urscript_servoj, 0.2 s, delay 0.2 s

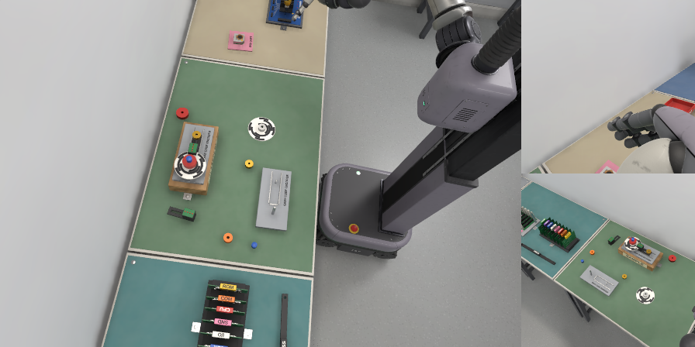R joints 124 59 69 121 47 74 -29, 564 -163 1130, 72 40 -57, 48 -88 0, 81, tips 13 -10 103, 18 89 104, 3 90 105, -11 90 102. Torso joints 763. Base. Camera 547 746 1894, 0 -43 -90, -98 -18 9
servoj([2.1574, 1.0210, 1.2004, 2.1194, 0.8140, 1.2961, -0.5083])
rq_move(0)
set_thumb([0.013, -0.010, 0.103])
set_index([0.018, 0.089, 0.104])
set_middle([0.003, 0.090, 0.105])
set_ring([-0.011, 0.090, 0.102])
set_torso([0.763])
set_base([0.000, 0.000, 0.0000])

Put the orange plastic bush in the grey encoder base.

servoj([2.1580, 1.0140, 1.2018, 2.1199, 0.8149, 1.3015, -0.5045])
set_base([0.047, 0.065, 0.1527])
